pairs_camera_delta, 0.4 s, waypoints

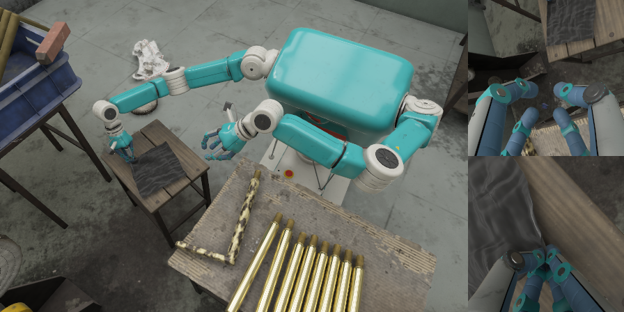R -399 12 1213, 19 77 61, -67 -35 66, 0, tips 0 -5 123, 7 0 128, 0 6 128, -5 0 127. L -67 -14 902, -69 39 61, 26 -65 72, 27, tips 0 20 123, 20 0 123, 0 -20 123, -20 0 123. Camera 1489, 0 -55 -83

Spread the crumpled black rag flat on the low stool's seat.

R: position x=+1 y=+0 z=-1 rotation rx=-0.1 ry=+0.4 rz=-0.2 grip=+40 thumb thumb_x=+0 thumb_y=-23 thumb_z=+1 index index_x=+22 index_y=+0 index_z=-7 middle middle_x=+0 middle_y=+22 middle_z=-7 ring ring_x=-22 ring_y=+0 ring_z=-6 | L: position x=+0 y=+0 z=+0 grip=+1 thumb thumb_x=+0 thumb_y=+0 thumb_z=+0 index index_x=+0 index_y=+0 index_z=+0 middle middle_x=+0 middle_y=-1 middle_z=+0 ring ring_x=+0 ring_y=+0 ring_z=+0
